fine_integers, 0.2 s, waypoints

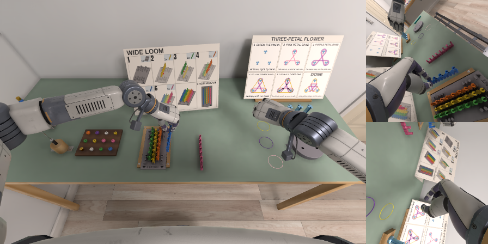R 547 -313 142, 71 -33 -62, 42 91 0, 5, tips 15 33 124, 16 61 125, 6 44 74, -10 40 66, -22 39 60. L 498 50 91, 7 -1 -100, -2 100 -1, 0, tips 15 -35 125, 16 -52 126, 7 -44 67, -10 -40 60, -21 -40 56. Base. Head 0 53. Camera 125 0 633, 60 0 -80, 0 -100 0
54664,-31287,14246,4852,21949,-2313,472,1492,3253,12425,1551,6069,12505,582,4381,7417,-980,4022,6615,-2169,3937,5965,49805,4973,9130,-310,30747,-141,0,1464,-3499,12457,1649,-5194,12575,655,-4384,6653,-967,-3994,6000,-2055,-3979,5556,0,0,0,4,9210

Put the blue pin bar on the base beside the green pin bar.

54653,-31271,14260,4859,21947,-2333,508,1487,3248,12424,1482,6078,12552,571,4372,7416,-985,4033,6555,-2148,3904,5916,48686,10036,9073,-916,30822,-111,0,1551,-4452,12252,1714,-4522,12391,653,-4383,6630,-986,-3994,5928,-1974,-3983,5605,0,15,-2,-1,9208
